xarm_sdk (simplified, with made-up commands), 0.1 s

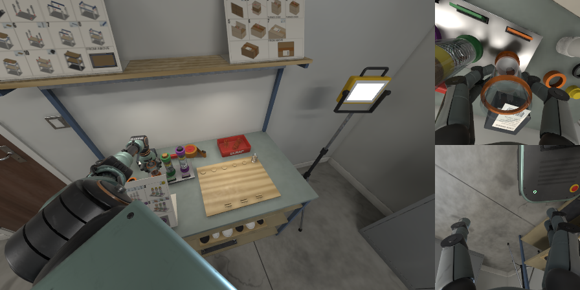R 74 -277 641, 14 -4 -99, 5 100 -4, 126, tips 0 -75 146, 12 74 147, -12 74 147. L 349 713 951, 1 1 -100, -94 34 -1, 42, tips 0 30 145, 12 -29 146, -12 -29 146. Base. Head 35 43. Camera 118 49 1700, 60 42 -69, 57 -82 0
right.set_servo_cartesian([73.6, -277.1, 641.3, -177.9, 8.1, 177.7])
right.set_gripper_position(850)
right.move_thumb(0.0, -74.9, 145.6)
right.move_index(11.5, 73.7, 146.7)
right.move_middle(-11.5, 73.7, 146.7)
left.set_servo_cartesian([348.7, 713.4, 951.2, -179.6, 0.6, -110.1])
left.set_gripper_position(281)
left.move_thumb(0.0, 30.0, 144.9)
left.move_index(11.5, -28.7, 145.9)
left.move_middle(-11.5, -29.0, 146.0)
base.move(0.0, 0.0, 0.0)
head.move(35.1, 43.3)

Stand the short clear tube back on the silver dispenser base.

right.set_servo_cartesian([73.8, -276.8, 641.4, -177.9, 8.1, 177.7])
right.move_index(11.5, 73.6, 146.8)
left.set_servo_cartesian([349.3, 714.3, 949.9, -179.4, 1.0, -138.6])
left.set_gripper_position(184)
left.move_thumb(0.0, 6.6, 137.0)
left.move_index(11.5, -11.0, 141.2)
left.move_middle(-11.5, -10.2, 140.6)
base.move(-0.1, 0.0, 0.0)
head.move(35.0, 43.3)
